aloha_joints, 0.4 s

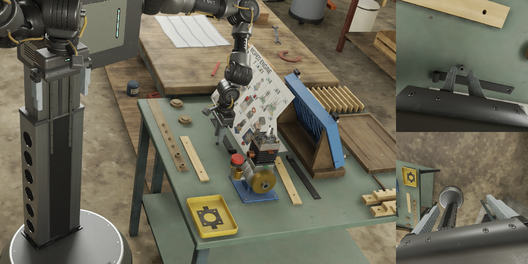R joints -29 146 46 97 -83 46 136, 477 -352 1391, 0 0 -100, 0 -100 0, 110. L joints 69 70 -123 107 -40 -20 3, 307 485 843, 0 0 -100, -90 44 0, 26. Torso joints 888. Base. Camera 1392 -956 2086, -52 63 -57, 69 71 15
[1.199, 1.229, -2.138, 1.861, -0.695, -0.350, 0.046, 0.24, -0.507, 2.552, 0.802, 1.695, -1.457, 0.807, 2.379, 1.00, 0.888, 0.000, 0.000, 0.000]

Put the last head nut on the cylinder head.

[1.124, 1.177, -2.140, 1.783, -0.615, -0.342, 0.020, 0.24, -0.506, 2.550, 0.802, 1.697, -1.457, 0.807, 2.380, 1.00, 0.888, 0.000, 0.000, 0.000]
